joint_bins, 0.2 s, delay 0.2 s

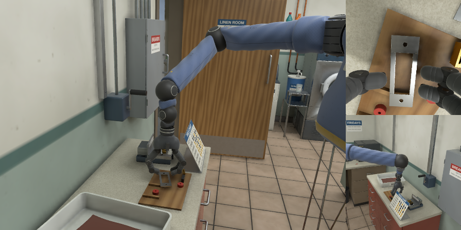R joints 86 53 -116 106 -59 -8 -45, 678 -335 41, 2 8 -100, -100 -9 -3, 46, tips 0 -35 159, 15 33 160, -15 33 160. Torso joints 913. Camera 676 745 650, -2 -95 -30, -100 1 3

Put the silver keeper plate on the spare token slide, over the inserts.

129 126 123 126 132 129 128 78 128 128 128 128 128 128 128 128 128 126
